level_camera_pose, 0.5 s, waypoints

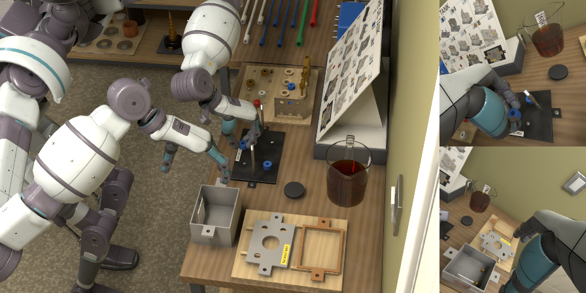R -141 1120 1081, 0 100 0, 98 0 -20, 119, tips 21 -14 152, 30 130 154, 6 130 155. L -33 1287 1341, 0 100 0, -95 0 -32, 12, tips 21 -42 153, 34 -75 155, 9 -74 154. Base. Camera 2238, -5 70 72, 100 7 0
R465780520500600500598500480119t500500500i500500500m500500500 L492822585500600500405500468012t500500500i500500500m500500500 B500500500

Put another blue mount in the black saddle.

L492835585500600500405500468000t502486496i498510497m499506497
